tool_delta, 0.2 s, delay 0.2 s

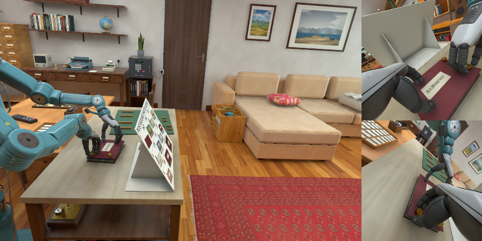R -384 548 942, 1 100 -2, 26 1 96, 26, tips 15 26 125, 23 67 125, 7 68 125. L -340 547 1080, -4 94 -34, -95 7 30, 56, tips 19 -12 124, 21 -83 125, 5 -83 125. Base. Camera 1388, 2 36 93, 100 -6 0

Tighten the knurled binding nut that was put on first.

R498501499499501458500t500499500i500500500m500500500 L497503506499500500503t497502500i500500500m499500500 B500500500
